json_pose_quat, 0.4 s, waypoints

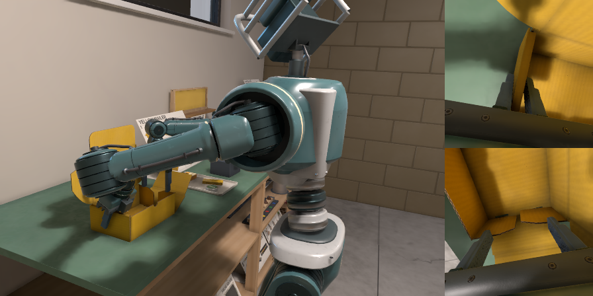R 510 -107 91, -1 -1 -100, 100 -2 -1, 90. L 530 117 40, 42 -3 -91, -3 -100 2, 18. Base. Camera -160 870 526, 38 -89 -24, -91 -40 5
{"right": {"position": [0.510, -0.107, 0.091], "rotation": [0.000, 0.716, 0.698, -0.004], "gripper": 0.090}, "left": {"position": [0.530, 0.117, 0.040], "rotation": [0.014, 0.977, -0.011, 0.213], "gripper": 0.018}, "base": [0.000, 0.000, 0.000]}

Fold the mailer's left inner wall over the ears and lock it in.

{"right": {"position": [0.512, -0.108, 0.090], "rotation": [0.001, 0.717, 0.698, -0.006], "gripper": 0.091}, "left": {"position": [0.532, 0.118, 0.039], "rotation": [0.007, 0.977, -0.010, 0.213], "gripper": 0.000}}
